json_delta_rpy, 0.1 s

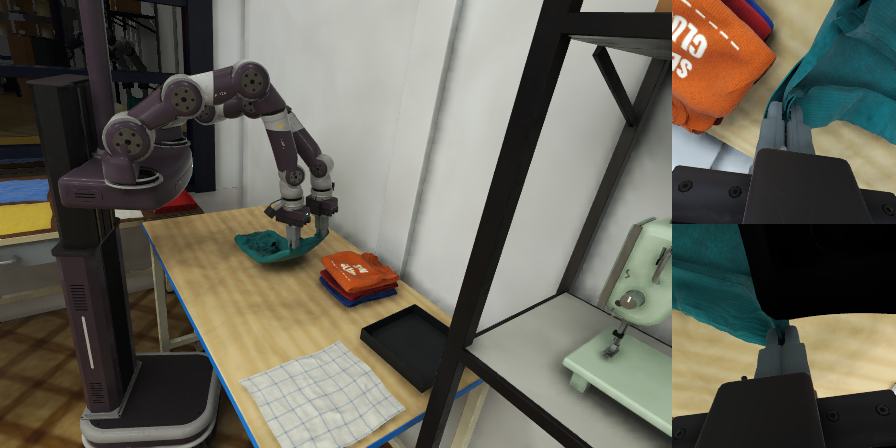R 477 -111 148, 9 -1 -100, 79 -61 8, 4. L 573 -31 151, 10 -1 -100, -79 61 -8, 6. Base. Camera 385 -1184 711, 18 89 -41, 98 -15 11

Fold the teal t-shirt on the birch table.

{"right": {"position": {"x": 4.9, "y": -2.6, "z": 11.3}, "rotation": {"roll": -0.8, "pitch": -0.1, "yaw": 1.5}, "grip": 0.03}, "left": {"position": {"x": 2.6, "y": -1.5, "z": 12.2}, "rotation": {"roll": -0.6, "pitch": -0.9, "yaw": 1.0}, "grip": 0.08}}
